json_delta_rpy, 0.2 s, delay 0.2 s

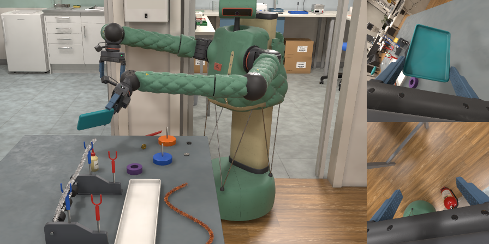R 837 -92 168, 15 6 -99, 31 -95 -1, 110. L 1103 285 141, 82 40 -41, -11 -59 -80, 89. Camera 1858 1545 654, -63 -69 -35, -74 67 1

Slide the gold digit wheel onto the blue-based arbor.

{"left": {"position": {"x": -3.2, "y": -5.5, "z": -10.0}, "rotation": {"roll": -10.2, "pitch": -2.7, "yaw": 8.8}, "grip": 0.72}}
